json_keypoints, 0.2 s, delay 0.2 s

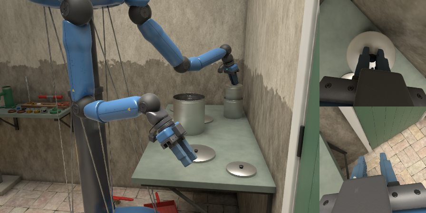R 530 -253 170, 67 -6 -74, -8 -100 0, 30. L 441 747 230, 23 31 -92, 79 -61 0, 16. Base. Camera 829 -1001 584, -45 85 -28, 88 47 -3
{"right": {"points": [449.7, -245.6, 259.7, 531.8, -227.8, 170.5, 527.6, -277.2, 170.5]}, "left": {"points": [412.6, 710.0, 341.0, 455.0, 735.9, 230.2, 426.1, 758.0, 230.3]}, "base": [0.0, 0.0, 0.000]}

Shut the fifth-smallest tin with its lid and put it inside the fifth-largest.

{"right": {"points": [449.4, -246.4, 259.6, 531.5, -228.5, 170.5, 527.3, -278.0, 170.5]}, "left": {"points": [412.7, 709.4, 277.4, 448.8, 740.3, 166.8, 432.7, 752.7, 166.8]}, "base": [0.1, 0.0, 0.000]}
